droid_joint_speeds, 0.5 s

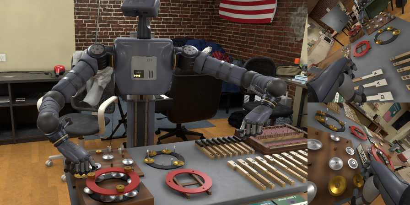R joints 50 35 -39 63 83 -73 -60, 629 -248 24, 1 3 -100, 38 92 3, 33, tips 16 14 109, 16 80 110, 6 43 74, -10 40 66, -21 39 60. L joints 55 63 -46 79 102 -75 -53, 559 385 132, 0 0 -100, -50 87 0, 31, tips 16 -15 107, 16 -79 108, 6 -44 74, -9 -40 66, -21 -39 59. Torso joints 672. Base. Camera 1655 -98 584, -96 9 -27, 9 100 3

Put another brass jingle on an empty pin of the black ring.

[0.00, -0.01, 0.00, -0.01, 0.00, 0.01, -0.01, 0.73, 0.000, 0.010, -0.006, 0.000, -0.010, -0.004, 0.000, 0.000, 0.000, 0.000, 0.000, 0.000, 0.000, 0.000, 0.000, 0.00, 0.00, 0.00, 0.00, 0.00, 0.00, 0.00, 0.68, 0.000, 0.000, 0.000, 0.000, 0.000, 0.000, 0.000, 0.000, 0.000, 0.000, 0.000, 0.000, 0.000, 0.000, 0.000, 0.000, 0.000, 0.000, 0.000]
